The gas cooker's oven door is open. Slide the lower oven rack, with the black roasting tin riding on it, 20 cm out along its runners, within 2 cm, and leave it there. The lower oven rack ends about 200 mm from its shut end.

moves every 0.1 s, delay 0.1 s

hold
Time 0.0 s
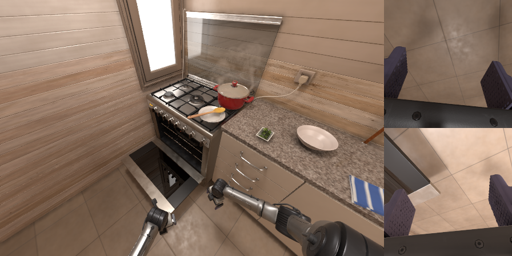C544 R535731330491600501540504408094e597652281 L466712293503600507595495532094e441643215 E455543

E493509
E478527
E464545
E461548
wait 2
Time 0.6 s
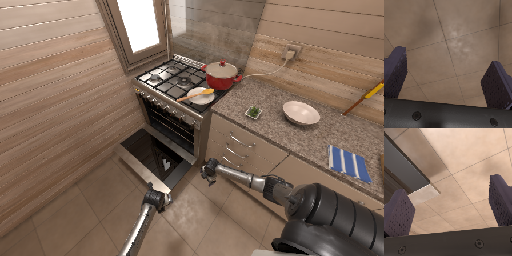C552 R524728336491600500550504413094e591650294 L459709291502600507590495543094e443640211 E449552

hold
hold
hold
hold
hold
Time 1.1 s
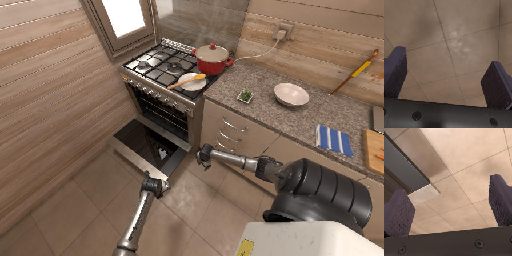C555 R519727338491600499554504416094e588649299 L456708290502600507588495547094e444639209 E446555

hold
R500500500501498500500
R501500501502495499500e500501498
R502500502504491498500e499503495
R503500502506487497500e499504492
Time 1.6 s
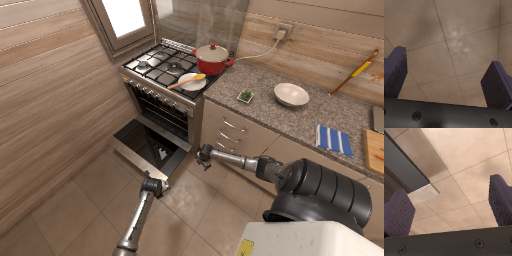C555 R519727338492600501558506419094e588649299 L456708290502600507588495547094e444639209 E446555

R504500503507483496500e500504490
R505499504508479495500e499505489
R507498505510476493500e500505487
R508497506511474491500e500506485
R510496507511472489500e499506483
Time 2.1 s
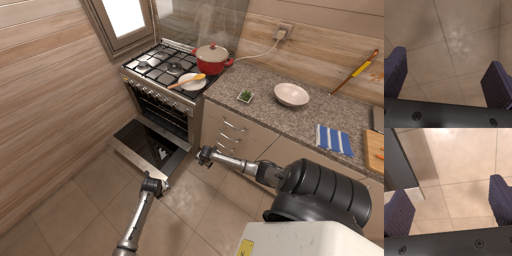C555 R521727340498599512581509442094e587651294 L456708290502600507588495547094e444639209 E446555

R511494508511470486500e499506481
R513492509512469484500e499506480
R515491509511469481500e499506479
R518489508510471479500e499506479
R519488508509472477500e499505479
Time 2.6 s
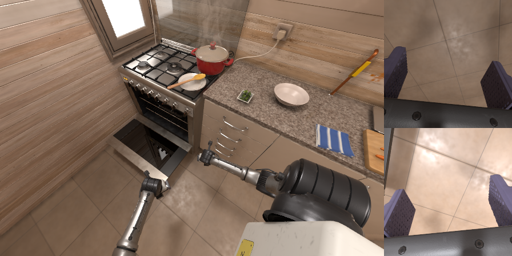C555 R528723344511593534599491494094e587654284 L456708290502600507588495547094e444639209 E446555

R519486508508473476500e499504479
R520485507506476475500e499504480
R520484506505479474500e498504481
R520485504503481475500e498503482
R519485502502484476500e499502483
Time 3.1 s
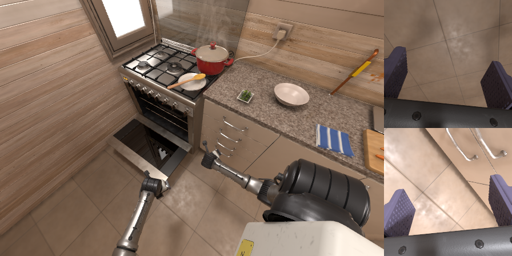C555 R538715348529579554578448534094e587656274 L456708290502600507588495547094e444639209 E446555

R518485502501487478500e499501485
R516487501500489480500e499501487
R513489501500491484500e499501489
R509492500500494487500e499501492
R507494500500496491500e499500495
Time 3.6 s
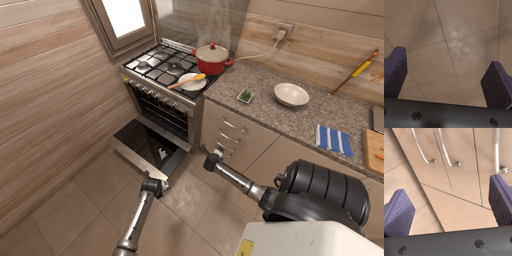C555 R548708349543564564541424550094e586657266 L456708290502600507588495547094e444639209 E446555

R504497500500498495500
hold
R500500500
hold
hold
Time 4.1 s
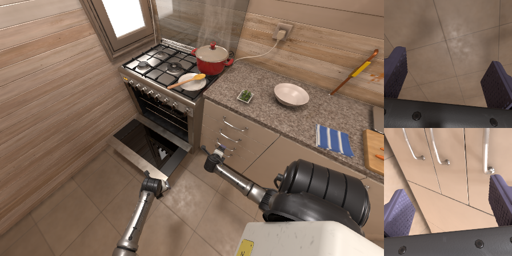C555 R549707348545562565535421551094e586657265 L456709290502600507588495547094e444639209 E446555

hold
R500503500e500504499 L500503500e500504500
R500509500e500509499 L500509500e500509500
R500515500e500515500 L500515500e500515500
R500519500e500519500 L500519500e500519500
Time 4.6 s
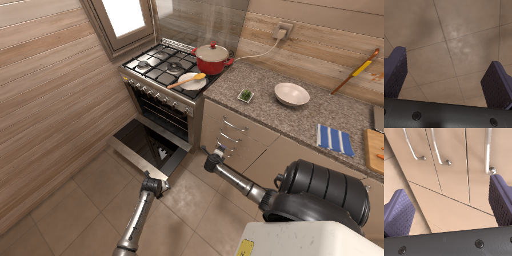C555 R549707349545562565535421551094e586658265 L456709290502600507588495547094e444640209 E446555

R500523500e499522500 L500523500e501522500
R500527500e498522500 L500527500e502522501
R500525500e499521500 L500525500e501521501
R500521500e500521500 L500521500e500521500
R500520500e501521500 L500520500e500521499
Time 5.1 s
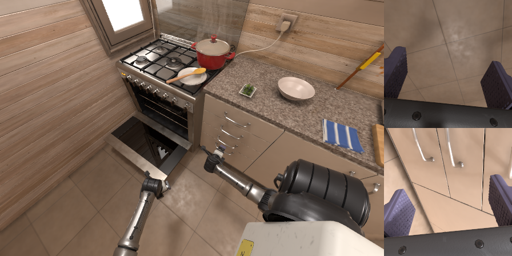C555 R549709349545562565535421551094e585657265 L456710290502600507588495547094e445639210 E446555

R500521500e500521500 L500521500e500521500
R500520500e500521500 L500521500e500521500
R500521500e500521500 L500521500e500521500
R500520500e500521500 L500520500e499521499
R500521500e500521500 L500521500e499521500
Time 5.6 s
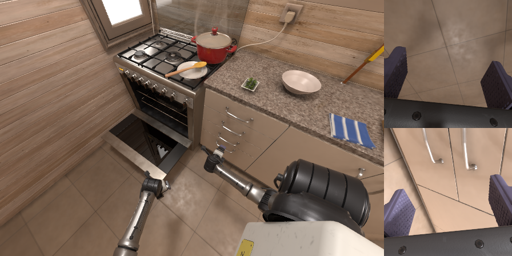C555 R549708349545562565535421551094e586657265 L456710290502600507588495547094e445639210 E446555

R500521500e500521500 L500521500e500521500
R500522500e500521500 L500521500e501521500
R500521500e500521500 L500521500e500521500
R500521500e500521500 L500521500e500521500
R500520500e500521500 L500520500e499521500
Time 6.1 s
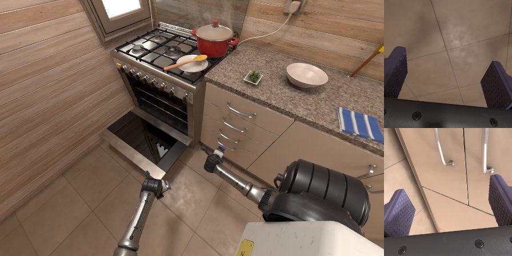C555 R549709349545562565535421551094e586657265 L456710290502600507588495547094e445639210 E446555

R500521500e500521500 L500521500e500521500
R500521500e500521500 L500521500e500521500
R500521500e500521500 L500521500e500521500
R500519500e501521500 L500519500e499521499
R500516500e502521500 L500516500e498521499
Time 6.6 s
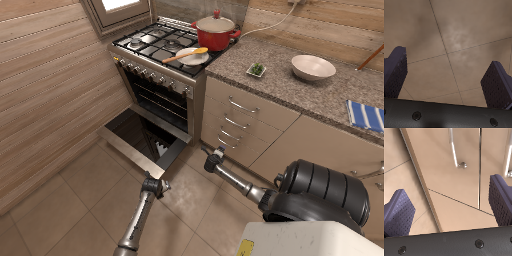C555 R549708349545562565535421551094e586657265 L456710290502600507588495547094e445639210 E446555

R500510500e502516500 L500510500e497516499
R500505500 L500505500
hold
hold
L500501500
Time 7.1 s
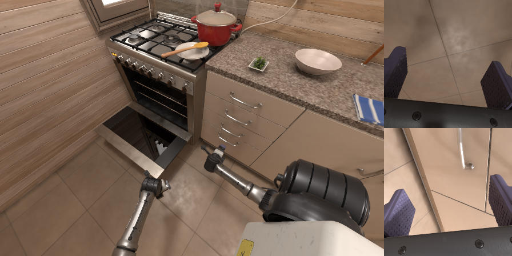C555 R549706349545562565535421551094e586657265 L456708290502600507588495547094e444639209 E446555

hold
hold
B503500500
B508500500
B515500500
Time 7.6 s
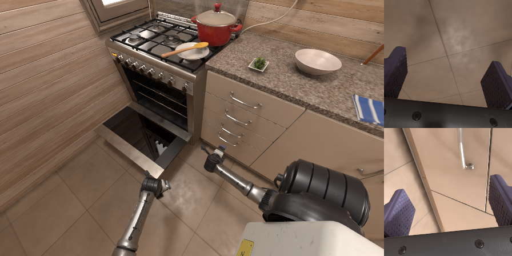C556 R550707348545562564535421551094e585657265 L456709290502600507588495547094e444639210 E446555

B522500500
B529500500
B535500500
B541500500
B546501500
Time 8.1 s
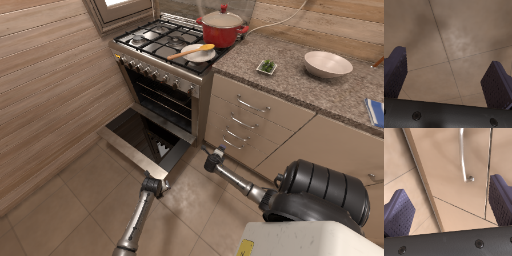C555 R549707348545562565535421551094e586657265 L456709290502600507588495547094e444639209 E446555

B552501500
B557500501
B561500501
B564500500
B568500500
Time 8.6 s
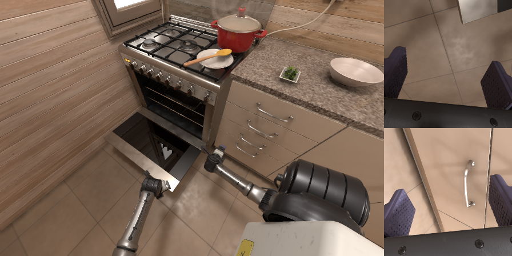C555 R549707349545562565535421551094e586657265 L456709290502600507588495547094e444639209 E446555

B570500500
B572500500
B574500500
B575501501
B575501501
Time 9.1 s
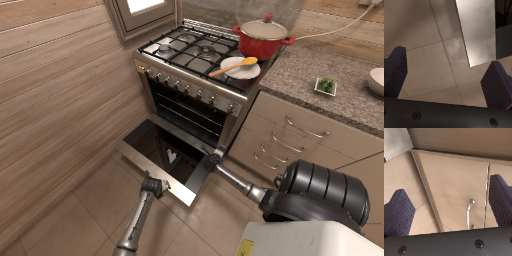C555 R549707348545562565535421551094e586657265 L456709290502600507588495547094e444639209 E446555

B574500500
B573499500
B571500500
B569501500
B566500500
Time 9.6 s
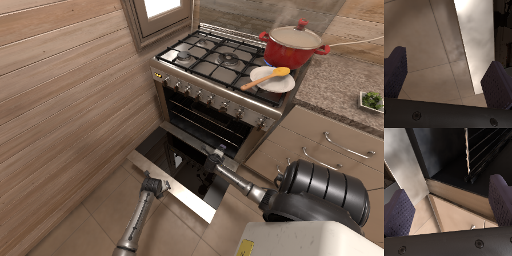C555 R549707349545562565535421551094e586657265 L456709290502600507588495547094e444639209 E446555

B562500500
B558500501
B553500501
B548500500
B542500500
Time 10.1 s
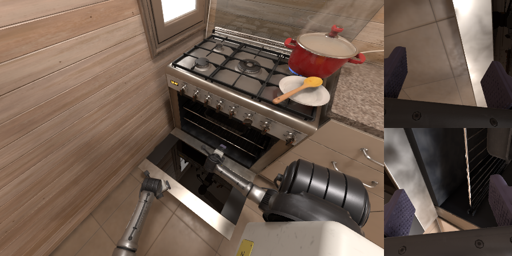C555 R549707349545562565535421551094e586657265 L456708290502600507588495547094e444639209 E446555

B536500500
B530500500
B523500500
B517500500
B510500500
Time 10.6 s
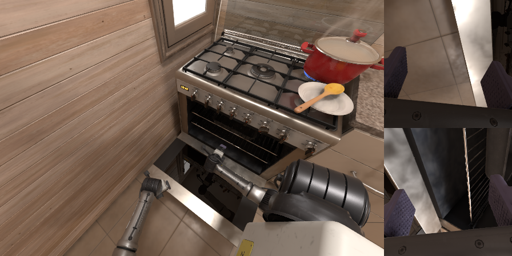C555 R549707349545562565535421551094e586657265 L456708290502600507588495547094e444639209 E446555

hold
hold
hold
hold
hold
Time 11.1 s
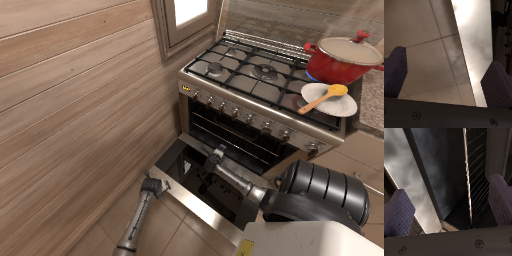C555 R549707348545562564535421551094e586657265 L456709290502600507588495547094e444639209 E446555

R504505509503500498460
R512511517505500496460
R519515526508500495460
R523517532510500493500
R524519536511500492460
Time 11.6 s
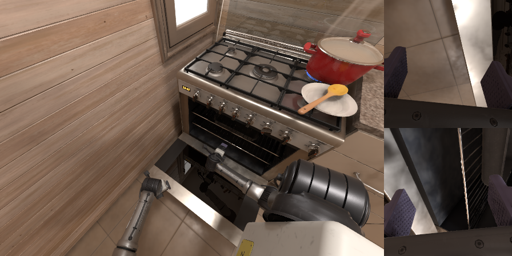C555 R554711355548555568531416545088e586657269 L456709290502600507588495547094e444639209 E446555

R524518537511500493460
R523515534511500494468
R522512530510500494500
R518509524507500495500
R514507520505500496500
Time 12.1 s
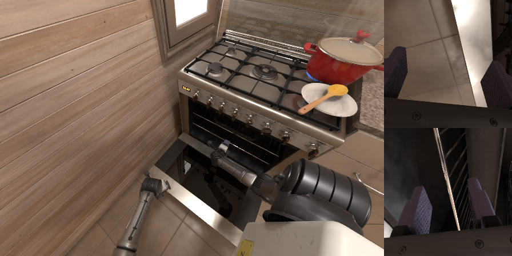C555 R567720373554533577519406527043e581656283 L456709290502600507588495547094e444639209 E446555

R509505514
R505503509
R503502504
hold
hold
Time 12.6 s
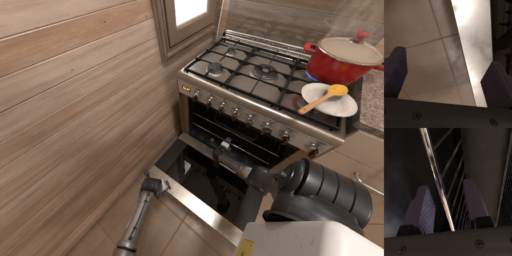C555 R571722380555528579516404523038e577655291 L456709290502600507588495547094e444639209 E446555

hold
R500500500500500500462
hold
hold
hold
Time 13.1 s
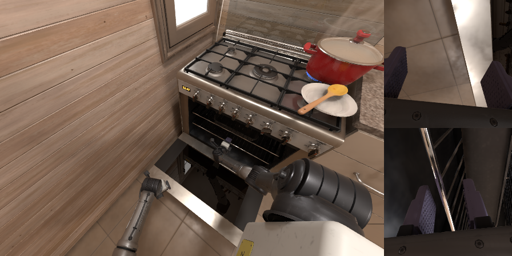C555 R572722380555528578516404523028e577655291 L456709290502600507588495547094e444639209 E446555

hold
hold
hold
hold
R499499499
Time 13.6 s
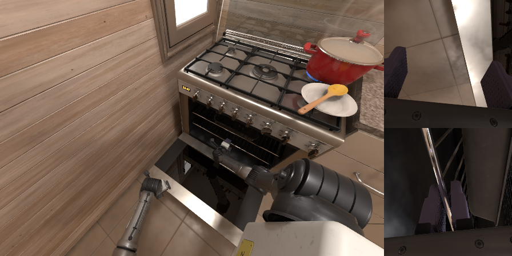C555 R572722380555527579516404522011e577655291 L456708290502600507588495547094e444639209 E446555

R497500496
R493500490
R487500482
R481500474
R476501466
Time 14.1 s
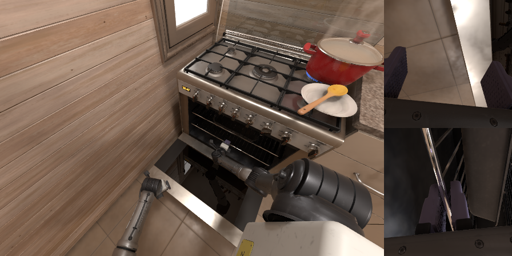C555 R568722375555527579515404522011e577656286 L456708290502600507588495547094e444639209 E446555

R472501461
R470501458
R469501457
R470501458499500501500
R471501460
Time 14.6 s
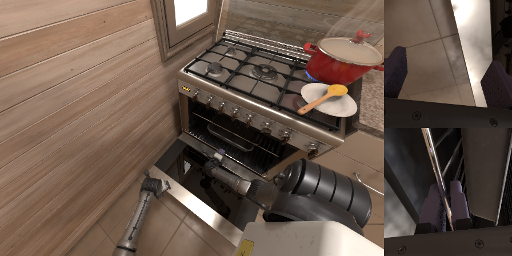C555 R555722356556526579515404522011e574659274 L456709290502600507588495547094e444639209 E446555

R475501466
R479501472
R484501480
R489501487
R494501494
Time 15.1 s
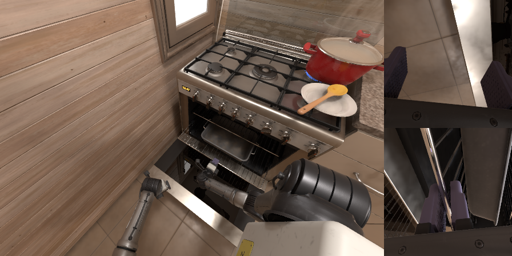C555 R544722340556526579515403521011e570660265 L456709290502600507588495547094e444639209 E446555

R497501498
hold
hold
R498501500499500501529
hold
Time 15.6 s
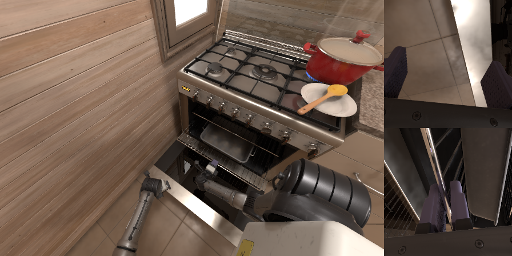C555 R543722338556526579515403521011e569660264 L456709290502600507588495547094e444639209 E446555

hold
R499500500
hold
hold
R500500499
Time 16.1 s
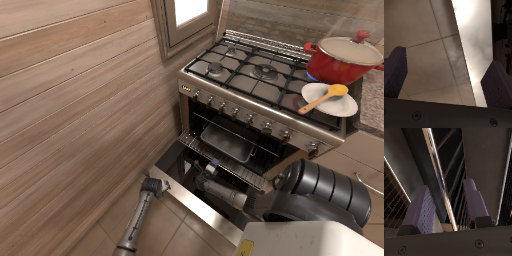C555 R542722338556527579516404522040e569660263 L456709290502600507588495547094e444639209 E446555

R496499495499500501500
R492496489498500501500
R487492481496500503500
R482489474494500504500
R480485470491500506500
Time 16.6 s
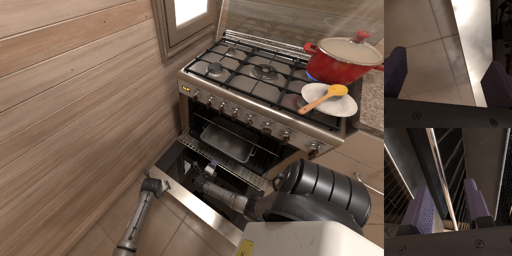C555 R538720333555532577519405526040e570660257 L456709290502600507588495547094e444639209 E446555

R480482471489500508500e506497476
R485482478490500507500
R489484485492500505500
R495491493495500503500
R498497498
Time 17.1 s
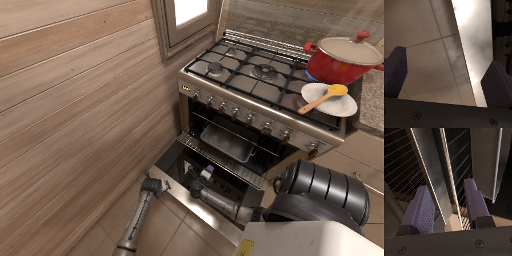C555 R530712321550550571529413541040e572659248 L456709290502600507588495547094e444639209 E446555

R500500500
hold
hold
hold
hold
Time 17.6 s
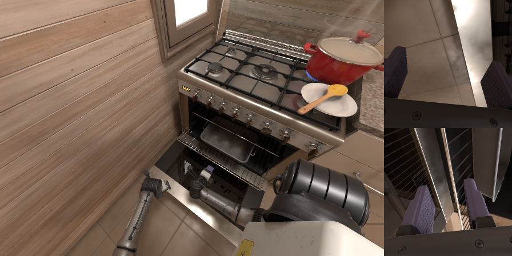C555 R530711321549551570530414542040e572659248 L456709290502600507588495547094e444639209 E446555

hold
hold
hold
hold
hold
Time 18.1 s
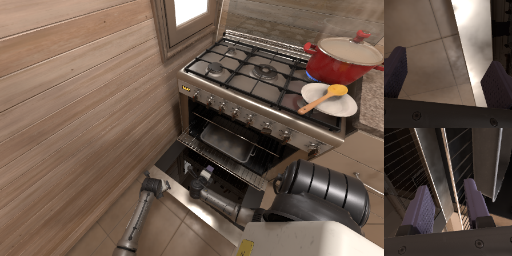C555 R530711321550551570530414542040e572659248 L456709290502600507588495547094e444639209 E446555

hold
hold
hold
hold
hold
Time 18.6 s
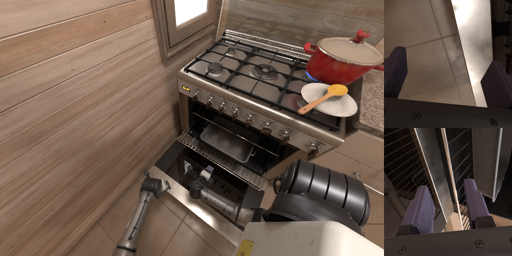C555 R530711321550551570530414542040e572659248 L456709290502600507588495547094e444639209 E446555

done
